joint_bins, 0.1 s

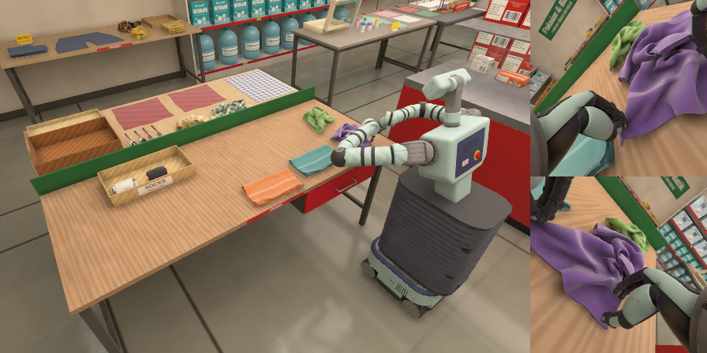R joints 86 35 -66 114 80 -120 130, 521 -4 782, 0 0 -100, 100 1 0, 34, tips 13 16 105, 18 63 105, 3 63 105. L joints 73 59 -54 129 82 -122 130, 519 160 792, 0 0 -100, -98 -21 0, 0, tips 14 -41 101, 19 -43 104, 5 -46 104. Torso joints 110. Base. Camera -421 1405 1814, 63 -44 -64, -58 -82 0

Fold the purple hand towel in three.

127 128 127 127 126 129 127 108 128 128 128 128 128 128 128 128 128 128 128 128 128 128 128 128 0 128 128 128 128 128 128 128 128 128 128 128 128 128
